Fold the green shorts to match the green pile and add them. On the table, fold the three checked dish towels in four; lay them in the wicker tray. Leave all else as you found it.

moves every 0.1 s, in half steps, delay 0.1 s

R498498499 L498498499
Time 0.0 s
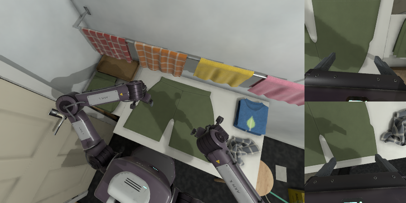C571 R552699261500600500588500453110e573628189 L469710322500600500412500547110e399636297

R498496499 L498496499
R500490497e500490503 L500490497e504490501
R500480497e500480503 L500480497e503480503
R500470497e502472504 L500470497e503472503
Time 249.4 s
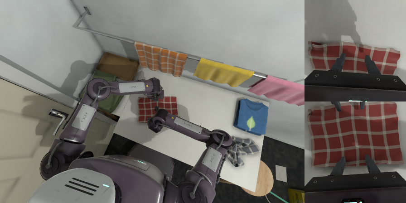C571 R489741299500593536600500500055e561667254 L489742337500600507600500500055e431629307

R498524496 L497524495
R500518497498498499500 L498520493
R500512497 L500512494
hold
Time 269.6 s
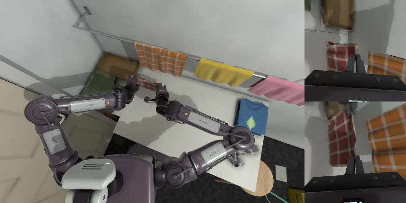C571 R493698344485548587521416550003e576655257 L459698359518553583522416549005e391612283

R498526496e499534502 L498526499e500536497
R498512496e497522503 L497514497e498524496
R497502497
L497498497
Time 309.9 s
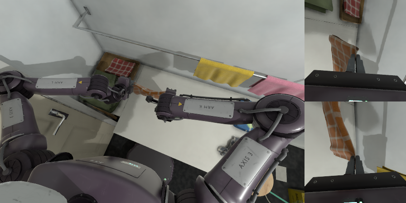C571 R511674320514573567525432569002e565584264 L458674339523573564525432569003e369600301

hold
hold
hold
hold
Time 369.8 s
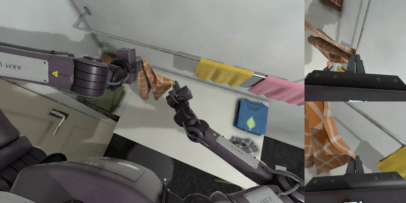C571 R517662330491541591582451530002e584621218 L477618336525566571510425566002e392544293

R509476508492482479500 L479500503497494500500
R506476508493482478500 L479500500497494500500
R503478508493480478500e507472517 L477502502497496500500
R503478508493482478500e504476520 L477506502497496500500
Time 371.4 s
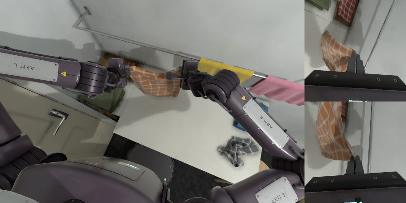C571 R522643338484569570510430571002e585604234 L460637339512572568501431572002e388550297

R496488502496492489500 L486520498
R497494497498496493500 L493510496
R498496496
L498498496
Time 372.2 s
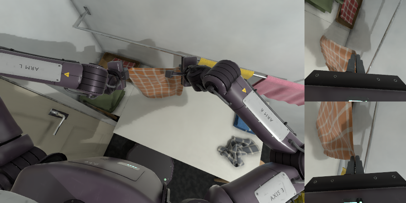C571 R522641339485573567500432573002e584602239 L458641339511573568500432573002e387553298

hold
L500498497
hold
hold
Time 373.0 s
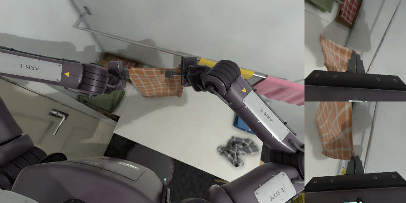C571 R522641339485573567500432573002e584602239 L458641339511573568500432573002e387553298

hold
hold
hold
hold
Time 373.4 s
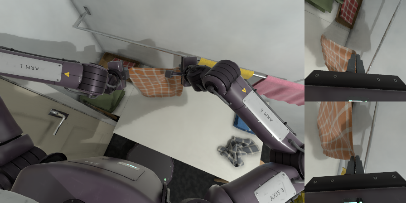C571 R522641339485573567500432573002e584602239 L458641339511573568500432573002e387553298

hold
hold
hold
hold
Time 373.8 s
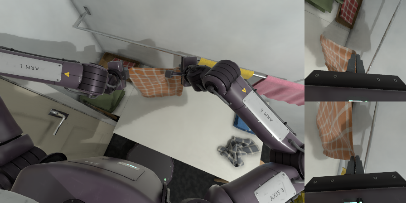C571 R522641339485573567500432573002e584602239 L458641339511573568500432573002e387553298

hold
hold
hold
hold
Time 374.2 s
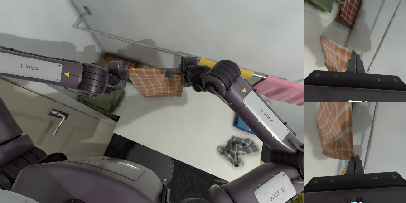C571 R522641339485573567500432573002e584602239 L458641339511573568500432573002e387553298

hold
R498502499 L498504499
R498516499e499514502 L498516499e506518502
R497532497e499530502 L498532496e506532502
R498538499e499538502 L498538496e504540501
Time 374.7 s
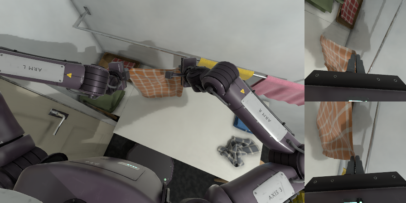C571 R522644339485573567500432573002e584603239 L458644339510573568500432573002e388554298

R498534499e499538502 L498534499e502540501
R498522496e499530504 L498522499e500532497
hold
hold
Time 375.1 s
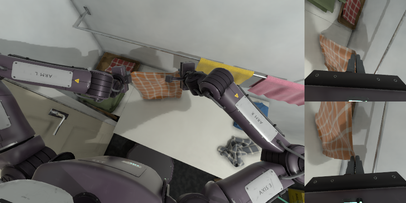C571 R522651339485573567500432573002e584611239 L458651339510573568500432573002e388562298

hold
hold
hold
hold
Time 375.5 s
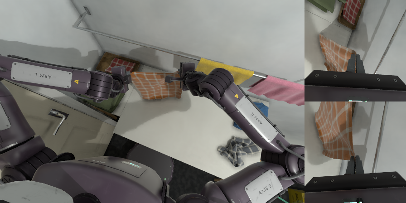C571 R522650339485573567500432573002e584611239 L458650339510573568500432573002e388562298

hold
hold
hold
hold
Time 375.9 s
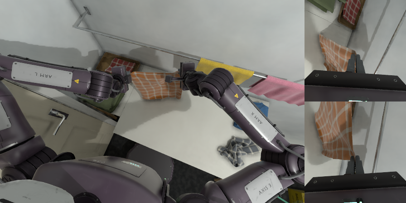C571 R522650339485573567500432573002e584611239 L458650339510573568500432573002e388562298

hold
hold
hold
hold
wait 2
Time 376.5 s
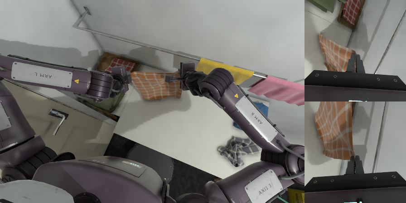C571 R522650339485573567500432573002e584611239 L458650339510573568500432573002e388562298

R498510487497500500500 L496508486497500500500
R500522476494500500500 L495516475494500500500
R500532463492498501500 L496524465492500501500
R501536456490498499500 L497532458489498501500
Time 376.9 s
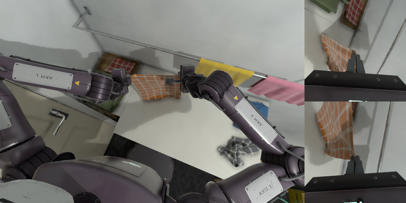C571 R522654335485574565500434575002e584611238 L458653336510575566500434575002e388563298

R500540455487500499500 L498538453487500499500
R500540455486500501500 L498540453486500501500
R498540453484500500500 L495540454484500500500
R497540452484500500500 L497540452484500500500e512514511
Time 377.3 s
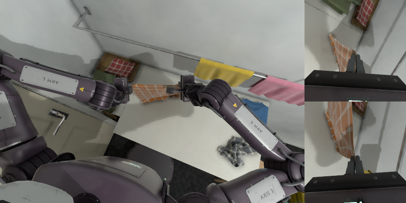C571 R523663326485580558500442581002e585613233 L458661326510581558500442581002e390565301

R495540454486500498500 L498540453486500501500
R498540453486500498500 L498542453486500501500
R500540455484500500500 L498542453484500500500
R500540455486500501500 L500540455484500500500
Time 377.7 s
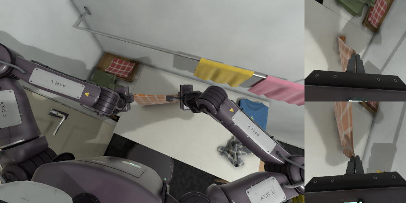C571 R523672316485586548500451587002e586614231 L458671316510587549500451587002e393569303

R498542453484500500500 L498542456484500500500
R497542455484500500500 L497542455486500498500
R497540458484500500500 L497540455486500498500e509522508
R498540456484500500500 L497540455484500500500
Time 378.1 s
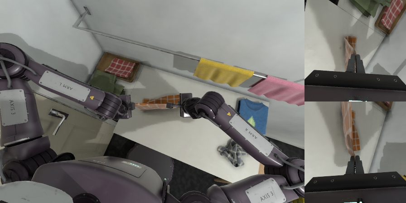C571 R523682306485591538500462592002e586616229 L458680307510592538500461592002e395575306

R500542455486500501500 L500542455484500500500
R498542453486500501500 L500542455486500501500
R497540455484500500500 L498542456486500501500
R498542456484500500500 L497542458484500500500
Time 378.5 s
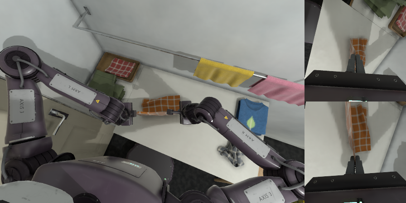C571 R523691296485595527500472596002e586618227 L458690297510596528500472596002e398581308

R497542458484500500500 L496542456484500500500
R497540458487500499500e499502502 L497540458486500498500
R498530466490500499500e499502502 L498530466490500499500
R498518477493500499500 L498520477493500499500
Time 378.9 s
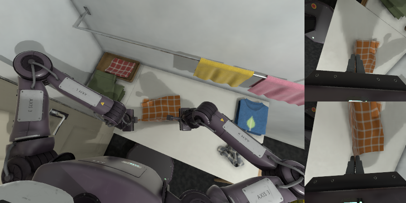C571 R523700287485597517500483598002e586619226 L458699288510598517500483598002e399589310

R498510487 L499510486
hold
hold
hold
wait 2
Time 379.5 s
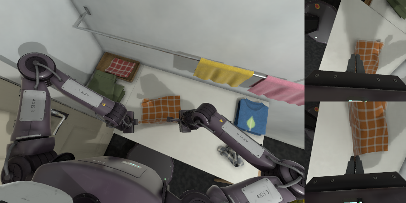C571 R523702286485598515500485599002e586620226 L458701286510598515500485599002e400591310

hold
R498488496 L497490497
R498478493502500501500 L497480495503500500500
R498470493503500500500 L497472492504500501500e507476498
R499462492504500498500 L499464492504500501500e508470497
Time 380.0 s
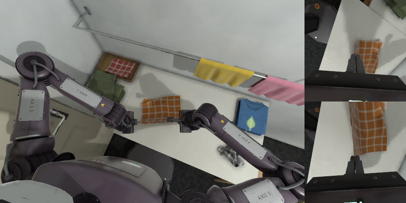C571 R523699285485598516500484599002e586619225 L457698286510598516500484599002e399590310

R498460493506500500500 L499462492504500501500e507472495
R498460493 L498462493504500501500e501474496
R498460493504500501500 L500462494506500500500e505472494
R495460496507500501500 L497462495508500499500
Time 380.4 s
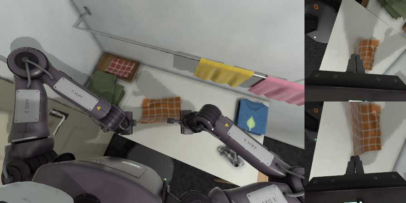C571 R523691284485597519500481598002e588616223 L458690284510598519500480598002e401584309

R497460495508500499500 L497460495508500499500
R498460496507500498500 L498460496507500501500
R498468499506500500500 L497470497506500500500
R497478500 L498480499504500501500
